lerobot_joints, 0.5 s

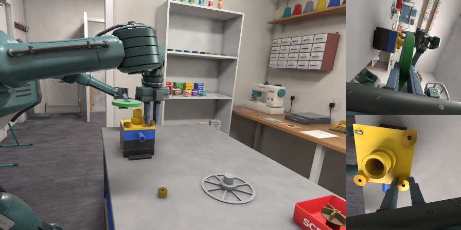R joints 102 16 -98 81 -78 87 -38, 497 -38 130, -1 0 -100, 98 19 -1, 24. L joints 85 49 -119 45 16 105 155, 503 303 142, -15 -99 1, 1 0 100, 16. Torso joints 365. Base. Camera 203 -714 323, 48 85 -22, 88 -48 6
{"right_j1.pos": 101.8, "right_j2.pos": 16.3, "right_j3.pos": -98.3, "right_j4.pos": 81.0, "right_j5.pos": -77.8, "right_j6.pos": 87.3, "right_j7.pos": -37.7, "right_grip.pos": 21, "left_j1.pos": 84.8, "left_j2.pos": 48.8, "left_j3.pos": -119.4, "left_j4.pos": 44.7, "left_j5.pos": 15.6, "left_j6.pos": 105.3, "left_j7.pos": 154.6, "left_grip.pos": 14, "t1.pos": 365.3, "forward.pos": 0.0, "left.pos": 0.0, "turn_left.pos": 0.0}

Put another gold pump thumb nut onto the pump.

{"right_j1.pos": 104.9, "right_j2.pos": 15.3, "right_j3.pos": -103.4, "right_j4.pos": 80.3, "right_j5.pos": -73.9, "right_j6.pos": 84.1, "right_j7.pos": 30.4, "right_grip.pos": 0, "left_j1.pos": 84.8, "left_j2.pos": 48.7, "left_j3.pos": -119.3, "left_j4.pos": 44.5, "left_j5.pos": 15.6, "left_j6.pos": 105.4, "left_j7.pos": 154.7, "left_grip.pos": 12, "t1.pos": 364.4, "forward.pos": -0.1, "left.pos": -0.1, "turn_left.pos": 0.0}
